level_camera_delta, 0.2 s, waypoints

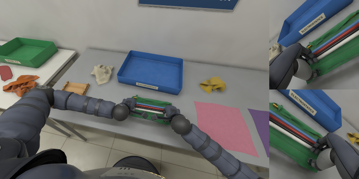R 182 612 271, -4 100 6, 22 -5 98, 20, tips 15 27 125, 21 62 126, 4 63 126, -12 63 122, -28 65 109. L -11 611 313, 6 100 4, -22 5 -97, 21, tips 15 -28 125, 21 -63 125, 4 -64 125, -13 -63 122, -27 -66 109. Base. Head 10 52. Camera 640, 0 79 61, 100 0 0

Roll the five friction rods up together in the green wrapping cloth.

R499509496497500500488t500508499i500494499m500495499r500498500l500497500 L499510496497500501486t500489498i500507499m500505500r500503500l500503500 B499500500 E500500
